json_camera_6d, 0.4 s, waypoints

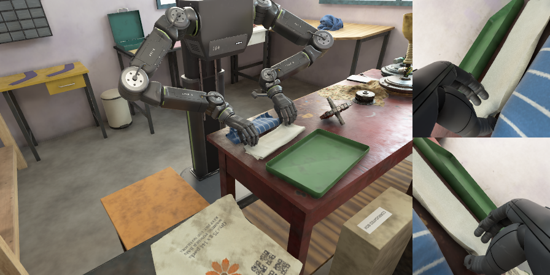R 161 19 955, 34 92 19, 70 -12 -70, 27, tips 13 20 104, 18 59 105, 3 59 106, -11 59 102, -23 61 92. L 319 -62 1066, 29 92 26, -20 -21 96, 26, tips 13 -20 105, 18 -58 106, 3 -59 105, -10 -59 102, -23 -60 92. Base. Camera 1305, -7 -85 -52
{"right": {"position": [0.161, 0.019, 0.955], "rotation": [0.625, -0.371, 0.687, 0.702, -0.120, -0.702], "gripper": 0.027, "thumb": [0.013, 0.020, 0.104], "index": [0.018, 0.059, 0.105], "middle": [0.003, 0.059, 0.106], "ring": [-0.011, 0.059, 0.102], "little": [-0.023, 0.061, 0.092]}, "left": {"position": [0.319, -0.062, 1.066], "rotation": [-0.936, 0.330, -0.125, -0.201, -0.207, 0.958], "gripper": 0.026, "thumb": [0.013, -0.020, 0.105], "index": [0.018, -0.058, 0.106], "middle": [0.003, -0.059, 0.105], "ring": [-0.010, -0.059, 0.102], "little": [-0.023, -0.060, 0.092]}, "base": [0.000, 0.000, 0.000]}

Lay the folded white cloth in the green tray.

{"right": {"position": [0.155, 0.007, 0.948], "rotation": [0.592, -0.383, 0.709, 0.744, -0.080, -0.664], "gripper": 0.032, "thumb": [0.013, 0.017, 0.104], "index": [0.018, 0.061, 0.105], "middle": [0.003, 0.061, 0.105], "ring": [-0.011, 0.062, 0.102], "little": [-0.023, 0.063, 0.092]}, "left": {"position": [0.318, -0.076, 1.062], "rotation": [-0.946, 0.304, -0.108, -0.190, -0.252, 0.949], "gripper": 0.032, "thumb": [0.013, -0.017, 0.105], "index": [0.018, -0.062, 0.106], "middle": [0.003, -0.062, 0.105], "ring": [-0.010, -0.062, 0.102], "little": [-0.023, -0.064, 0.092]}, "base": [0.000, 0.000, 0.001]}
